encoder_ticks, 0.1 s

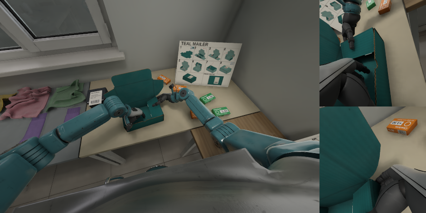R joints 29 13 -20 68 62 -54 45, 539 -72 49, -11 92 -38, 83 -12 -55, 51, tips 17 1 124, 15 90 126, 6 43 74. L joints 50 26 -71 98 44 -69 15, 418 60 47, -16 20 -97, -62 75 26, 76, tips 15 13 123, 17 -114 120, 6 -43 74. Torso joints 352. Base. Head -13 56. Camera 121 -15 617, 55 -12 -82, -22 -98 0
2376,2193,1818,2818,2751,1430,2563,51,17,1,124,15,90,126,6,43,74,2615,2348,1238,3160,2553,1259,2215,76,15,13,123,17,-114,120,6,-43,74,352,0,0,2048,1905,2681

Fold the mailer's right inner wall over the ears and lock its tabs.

2373,2187,1821,2795,2769,1444,2524,36,4,15,124,15,90,126,5,44,78,2583,2395,1262,3223,2530,1353,2200,73,15,12,123,16,-106,123,7,-43,75,352,0,0,2048,1904,2681
